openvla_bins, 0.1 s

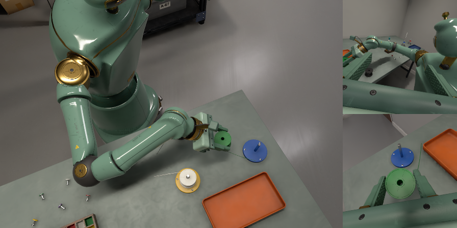R 173 82 862, 80 27 53, 1 89 -46, 54. L 68 -392 821, -54 79 -29, -84 -49 24, 110. Camera 908, -4 -46 -89

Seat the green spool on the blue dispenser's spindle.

130 127 125 128 128 128 102 128 128 128 128 128 128 255
